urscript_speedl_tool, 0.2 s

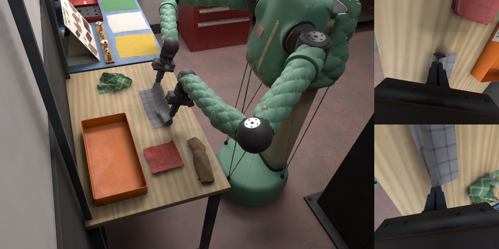R -97 1090 1376, -29 95 -10, -91 -31 -29, 3. L -14 1092 1126, -29 95 -9, -91 -31 -29, 2. Base. Camera 2011, 4 72 70, 100 -5 0

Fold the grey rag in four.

speedl(in_tool([-0.001, -0.065, 0.027, -0.14, 0.00, 0.00]), a=5) # right
rq_move(255) # right
speedl(in_tool([-0.004, -0.064, 0.028, -0.16, -0.01, -0.01]), a=5) # left
rq_move(255) # left
set_base([0.000, 0.000, 0.00])
